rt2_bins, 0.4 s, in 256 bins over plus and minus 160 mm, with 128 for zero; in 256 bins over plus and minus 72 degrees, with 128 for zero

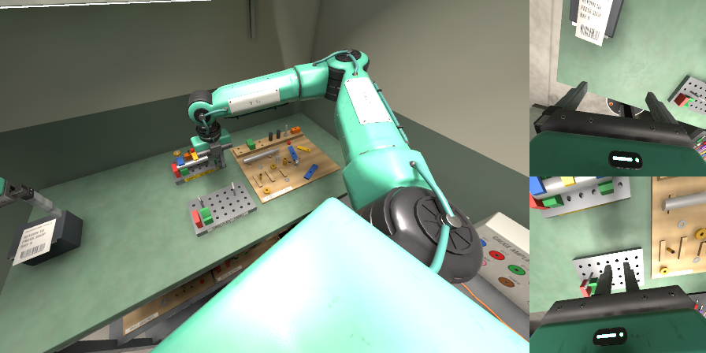R 557 -208 1004, 0 0 -100, -19 -98 0, 22. L 566 238 1093, 0 0 -100, 0 -100 0, 110. Base. Head -40 48. Camera 116 -50 1439, 51 -43 -75, -64 -77 0

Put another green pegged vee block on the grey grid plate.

0 165 59 130 128 128 127 205 128 128 128 128 128 128 0 128 128 128 128 128
